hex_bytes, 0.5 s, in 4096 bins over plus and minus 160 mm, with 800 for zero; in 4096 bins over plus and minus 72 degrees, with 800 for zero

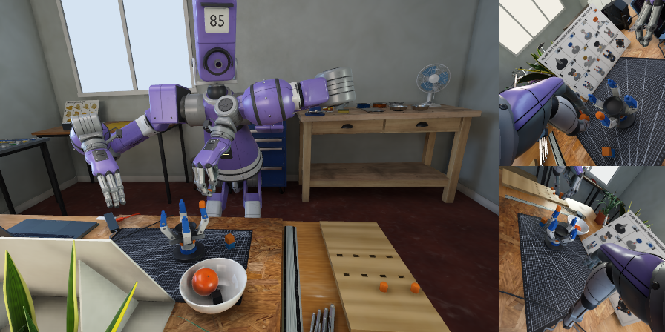R -408 308 711, -1 100 0, 63 1 -77, 96, tips 15 -12 123, 21 106 124, 4 106 125, -13 107 122. L -119 278 648, 2 100 -4, 50 3 87, 7, tips 14 -35 124, 24 -57 126, 6 -57 125, -11 -43 56. Base. Camera 479, -1 32 95, 100 4 0

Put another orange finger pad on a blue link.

800800800800800800000800800800800800800800800800800800800C527988AC8127F7884FFF800800800800800800800800800800800800800800800
